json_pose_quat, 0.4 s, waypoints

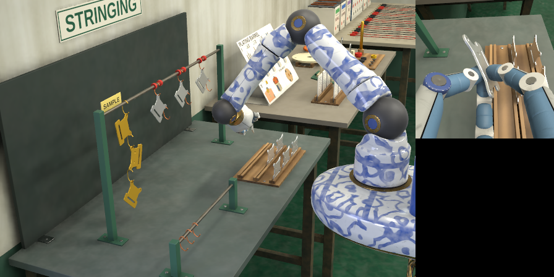R 527 -226 172, 6 -89 -45, -84 20 -51, 0, tips 0 -7 146, 8 5 146, -6 3 146. Base. Camera -138 1449 855, 40 -83 -38, -90 -42 -4
{"arm": {"position": [0.527, -0.226, 0.172], "rotation": [0.227, 0.419, -0.740, 0.474], "gripper": 0.000, "thumb": [0.000, -0.007, 0.146], "index": [0.008, 0.005, 0.146], "middle": [-0.006, 0.003, 0.146]}, "base": [0.000, 0.000, 0.000]}

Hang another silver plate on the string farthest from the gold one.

{"arm": {"position": [0.562, -0.259, 0.204], "rotation": [0.342, 0.490, -0.564, 0.570], "thumb": [0.000, 0.003, 0.140], "index": [-0.008, -0.005, 0.136], "middle": [0.009, -0.004, 0.136]}}
